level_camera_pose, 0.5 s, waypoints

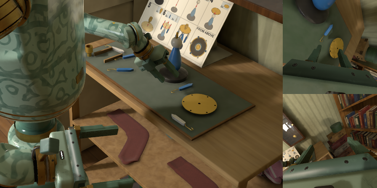R -18 572 635, 95 7 29, 27 25 -93, 110. L 130 836 1351, 66 75 3, 70 -60 -39, 55. Base. Camera 1656, 2 56 83, 100 -4 0
R495643409595507529527525407110 L533709588566575503570440461055 B500500500

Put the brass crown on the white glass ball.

L541713579575561475558421480055
